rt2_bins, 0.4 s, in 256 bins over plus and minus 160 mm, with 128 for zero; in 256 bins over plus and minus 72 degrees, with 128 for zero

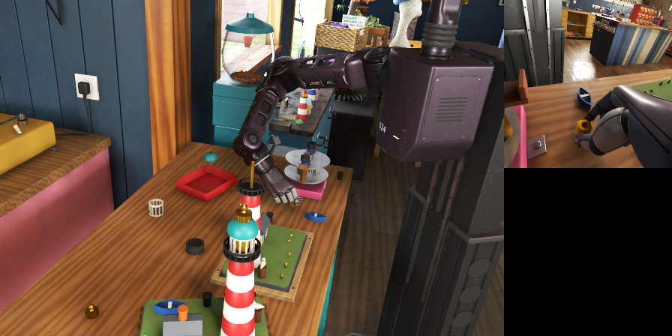R 274 -173 26, -47 -13 -87, -26 97 0, 6, tips 13 27 104, 13 54 105, 5 37 58, -8 34 52, -17 33 47. Base. Camera 668 855 652, -23 -87 -44, -97 23 5

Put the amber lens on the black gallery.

0 139 145 163 128 129 106 255 128 128 128 128 128 128 128 128 126 128 128 127 128 128 126 128 128 128
